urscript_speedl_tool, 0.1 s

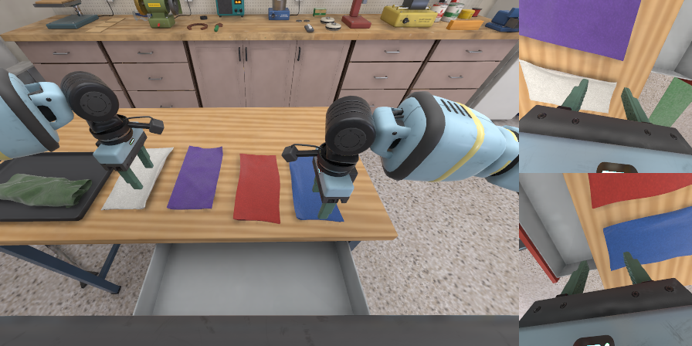R 142 394 261, 2 100 0, 1 0 100, 63. L -299 386 336, 0 100 0, -1 0 -100, 61. Base. Head 0 49. Camera 1355, 0 75 66, 100 0 0

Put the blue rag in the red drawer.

speedl(in_tool([-0.029, 0.144, 0.023, 0.03, 0.00, -0.02]), a=5) # right
rq_move(104) # right
speedl(in_tool([-0.097, -0.095, 0.048, -0.02, -0.01, 0.00]), a=5) # left
rq_move(114) # left
set_base([0.000, 0.000, 0.00])
set_head([0.00, 0.00])
